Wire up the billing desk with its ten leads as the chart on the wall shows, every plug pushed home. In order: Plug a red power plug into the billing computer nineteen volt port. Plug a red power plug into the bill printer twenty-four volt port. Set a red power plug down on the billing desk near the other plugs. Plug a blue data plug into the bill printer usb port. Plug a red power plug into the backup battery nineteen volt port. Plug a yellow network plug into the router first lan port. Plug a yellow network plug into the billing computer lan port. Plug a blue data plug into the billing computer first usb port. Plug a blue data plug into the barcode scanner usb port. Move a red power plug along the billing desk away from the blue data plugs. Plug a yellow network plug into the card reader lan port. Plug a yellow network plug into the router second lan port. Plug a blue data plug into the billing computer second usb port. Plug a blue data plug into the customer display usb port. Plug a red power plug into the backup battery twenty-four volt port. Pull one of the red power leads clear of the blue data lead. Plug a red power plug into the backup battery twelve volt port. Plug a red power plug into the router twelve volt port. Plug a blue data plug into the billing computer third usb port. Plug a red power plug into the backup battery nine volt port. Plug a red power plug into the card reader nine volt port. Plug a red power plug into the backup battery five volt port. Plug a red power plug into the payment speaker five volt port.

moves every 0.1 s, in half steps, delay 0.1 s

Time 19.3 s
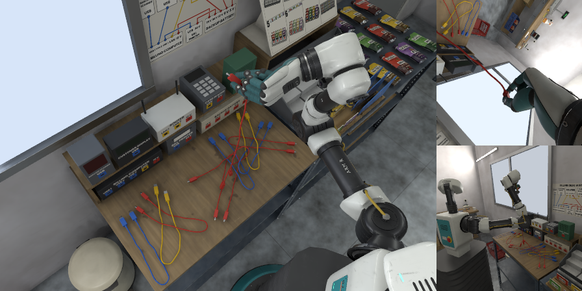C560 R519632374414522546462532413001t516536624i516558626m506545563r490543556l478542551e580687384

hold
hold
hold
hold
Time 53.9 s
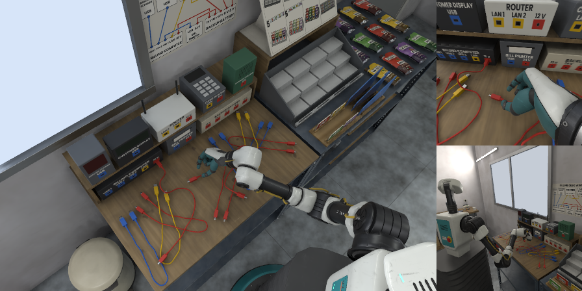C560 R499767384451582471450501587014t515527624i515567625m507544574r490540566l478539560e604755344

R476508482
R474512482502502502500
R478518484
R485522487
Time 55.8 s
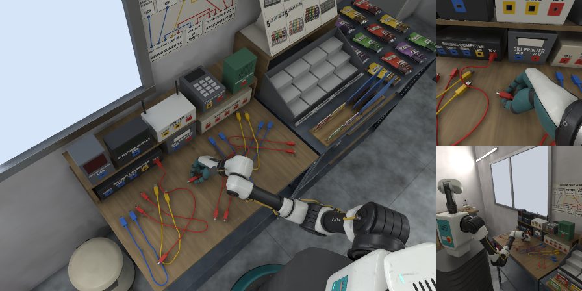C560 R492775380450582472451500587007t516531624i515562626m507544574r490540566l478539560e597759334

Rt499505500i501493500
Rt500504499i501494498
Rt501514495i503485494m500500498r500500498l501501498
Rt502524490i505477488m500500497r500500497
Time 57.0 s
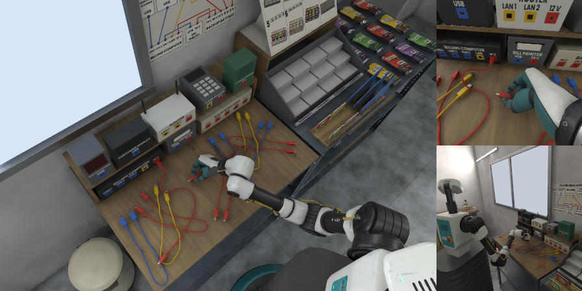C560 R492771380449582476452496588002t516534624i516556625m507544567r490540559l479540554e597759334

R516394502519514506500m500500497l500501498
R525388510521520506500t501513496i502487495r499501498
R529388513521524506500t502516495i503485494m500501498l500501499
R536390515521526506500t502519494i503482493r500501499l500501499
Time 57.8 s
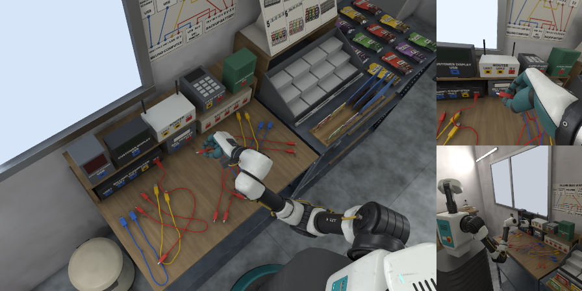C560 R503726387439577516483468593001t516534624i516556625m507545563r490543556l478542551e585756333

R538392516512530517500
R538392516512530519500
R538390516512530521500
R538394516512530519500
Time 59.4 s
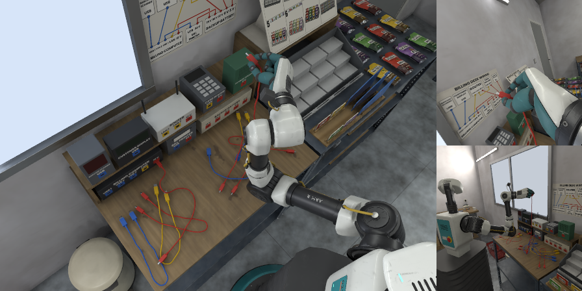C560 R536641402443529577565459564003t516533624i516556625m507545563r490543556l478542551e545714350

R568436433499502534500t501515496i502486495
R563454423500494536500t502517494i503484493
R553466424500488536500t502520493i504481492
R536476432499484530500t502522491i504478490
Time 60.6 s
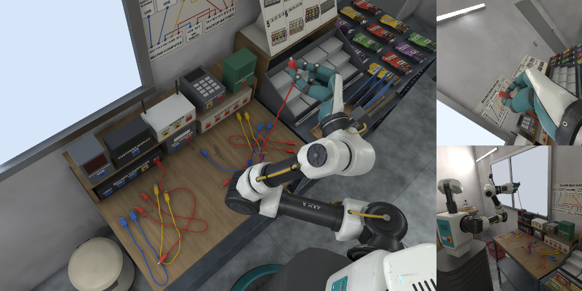C560 R551625377424502564564489576002t518534624i518556626m507545563r490543556l478542551e529693331

Rt502525490i502476489
Rt503526489i502475487
R501496494500500502500
Ri504475488
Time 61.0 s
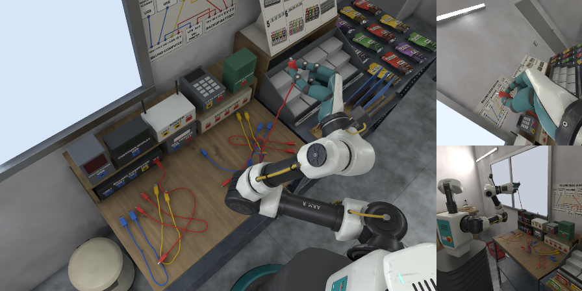C560 R551625377424502565564489576001t518534624i517556625m507545563r490543556l478542551e529693331

hold
R504498496
hold
hold
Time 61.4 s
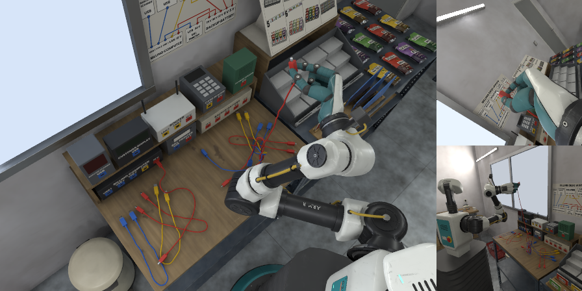C560 R551625377424502564564489576001t518535624i516556625m507545563r490543556l478542551e529693331

hold
hold
R493494487502494500500t502525489
R484494477502486502500
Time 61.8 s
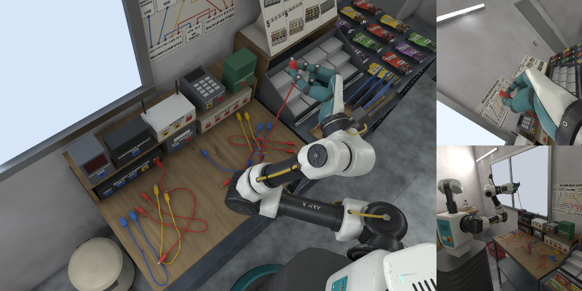C560 R551625377423502564564489576001t518535624i516556625m507545563r490543556l478542551e528693330

R475494468504478504500
R468494461504472504500
R455494456506466501500
R447496453508464497500
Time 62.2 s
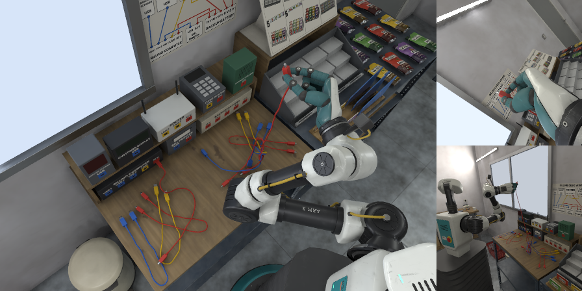C560 R545624370414498551551488585001t518535624i516556625m507545563r490543556l478542551e526691322

R439502452510462495500
R439504454511460493500t501524490
R437506454511460493500
R437506454513462491500
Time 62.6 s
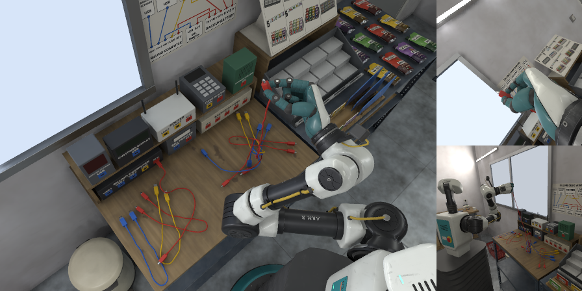C560 R532625360403499526525480595001t518535624i516556625m507545563r490543556l478542551e525694314

R437510454513464491500
R437512452513464491500
R437514450513462491500
R437516450513462489500
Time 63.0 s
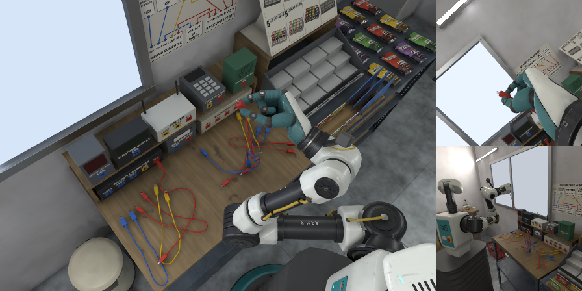C560 R521628352400504504503472596001t518535624i516556625m507545563r490543556l478542551e526699310

R439520450513462489500
R439524450511462489500
R437532448507462489500
R437542450503464486500
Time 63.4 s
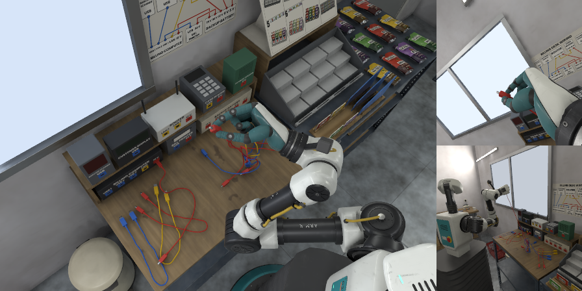C560 R507633341403512478475465590001t518535624i516556625m507545563r490543556l478542551e528706309

R438560458498466482500
R441576470492470481500t500524490
R448590485486480477500
R456600498482490476500
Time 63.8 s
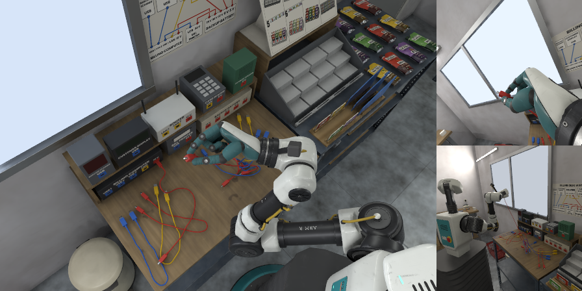C560 R495645332413523455450470581001t517535624i516556625m507545563r490543556l478542551e532717309

R467604511477498474500t500521492i504477490
R476606522473506474500t500513496i503485494
R487600533474516476500t500510497i502488495
R496592539476522478500
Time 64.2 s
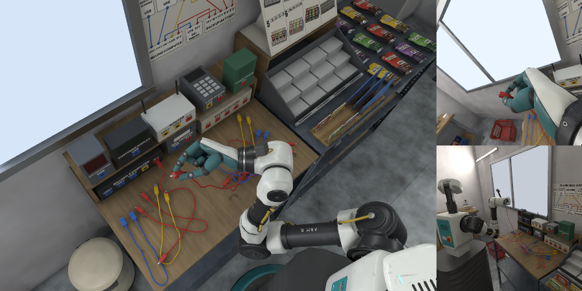C560 R487670335420530449445496584002t515534624i517557626m507545563r490543556l478542551e543734311

R504582542478526478500t502511497
R508578545480528480500t503513496i502487495
R510574545482530482500
R510572545482532482500t503512496i502489496
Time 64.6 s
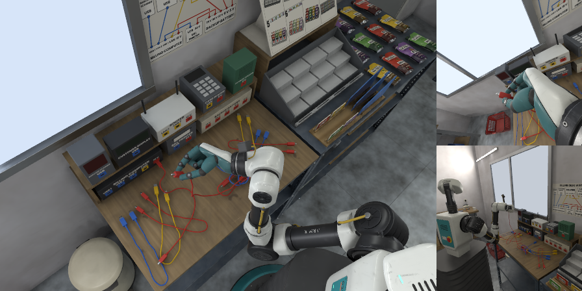C560 R487688344416535459462516591002t515534624i516556625m507545563r490543556l478542551e551742312

R510568543484532481500t502513496i502487496
R510568545484532479500t502516494i502485494
R510568545486534479500t503518494i503482493
R508566545488534479500t502511497i502488496
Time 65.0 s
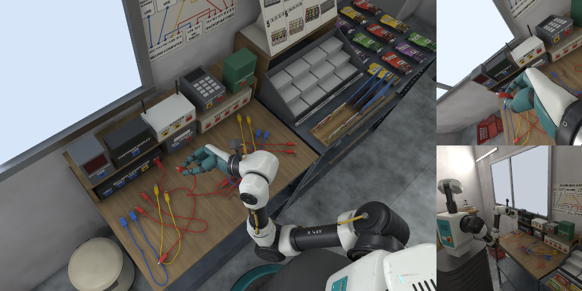C560 R488701353413541472483529594002t516534624i516557626m507545563r490543556l478542551e555746312

R508564541490534481500t502512496i502487495
R508564541490534481500t502511496i500488495
R510566543492534479500t502513496i501487495
R510564543494534478500t502512496i501489496
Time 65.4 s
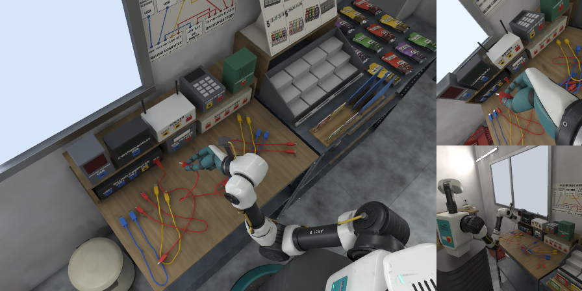C560 R490718365416553491514538591002t516534624i516556625m507545563r490543556l478542551e560749314

R512562543498534476500
R514560545500534476500
R518556544502532478500t502513496i502487495
R523556546504532478500t502512497i502489496
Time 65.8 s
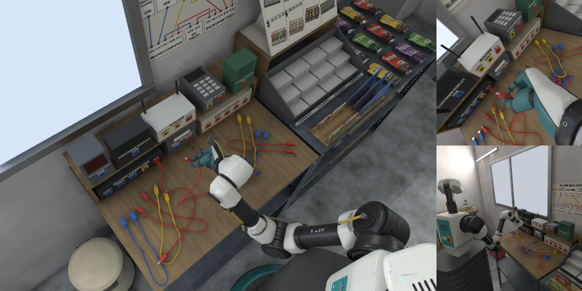C560 R493732375425566508541536584002t516534624i516557625m507545563r490543556l478542551e562750316

R525556548506532475500
R525558548507532473500
R523560550509530473500
R523566554511528473500
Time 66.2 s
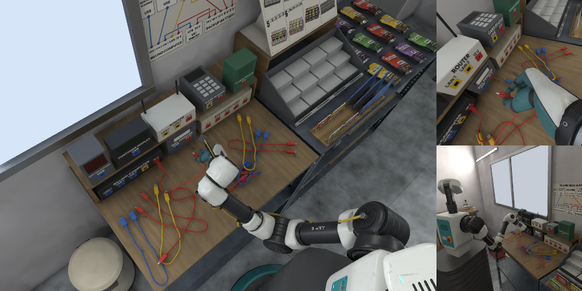C560 R498743385439576524561525575002t516534624i516557625m507545563r490543556l478542551e563750319

R516570557511524473500
R508576560512520475500
R490572557510512481500t502513495i502487495
R477562553507504487500t502516495i503484494
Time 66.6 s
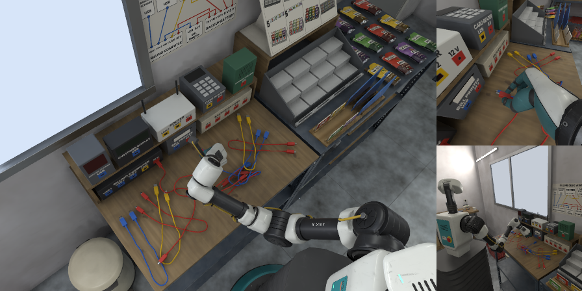C560 R501758398460583539576506564002t516534624i516557625m507545563r490543556l478542551e564749325

R470542545506498495500t502518493i503482492
R470524539504496502500t502520492i503479491
R475508529t503523491i504477490
R482500520502498504500t503525490i504475488
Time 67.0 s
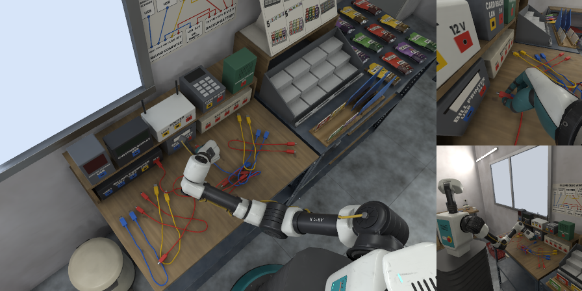C560 R495770409465583543577500564001t516535624i520556626m507545563r490543556l478542551e559744331

R489498509i500474487
R494498505502498502500t504518494i503481492
R496494502t503510497i502489496
hold
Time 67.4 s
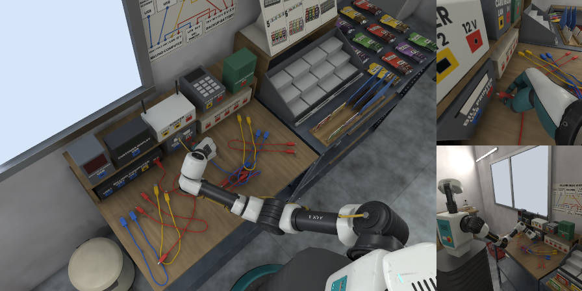C560 R493770412463582544576500565001t516535624i518557626m507545563r490543556l478542551e558743332

Ri500488495
Ri501488496
hold
hold
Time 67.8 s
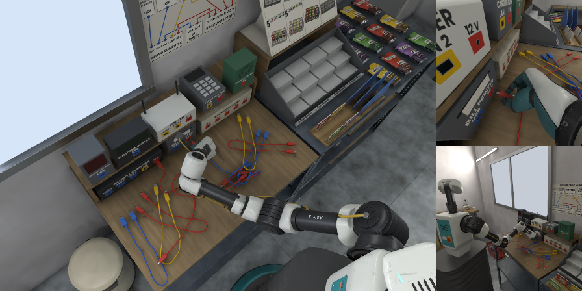C560 R493770412463582544576500565002t517534624i516557626m507545563r490543556l478542551e558743332

R498496498498500498500
R494496501493502495500
R490494505491502495500
R490496505493500495500
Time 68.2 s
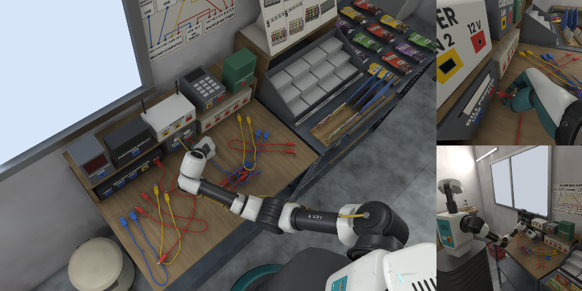C560 R492770412465584542577500564002t518534624i516557626m507545563r490543556l478542551e556741332

R494496505
R494494505
R495494507
R495494507t500511496
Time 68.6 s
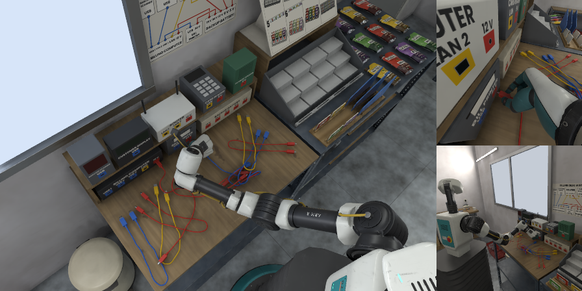C560 R490770413467586540577500564002t518534624i516557626m507545563r490543556l478542551e553738334

hold
R500496500
Rt501514495i503485494
Rt501511497i502488496
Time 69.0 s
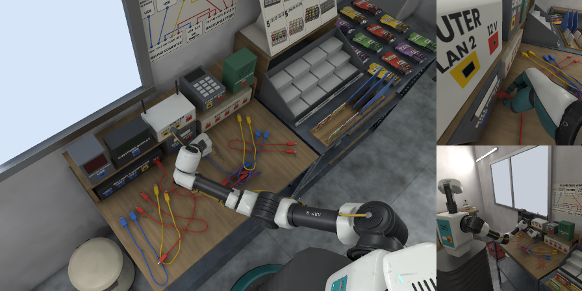C560 R490770414467586540577500564002t517534624i516557626m507545563r490543556l478542551e553737334

Rt501514496i502485494
Rt502516495i503483493
Rt501515495i503485494
Rt501517494i503483493
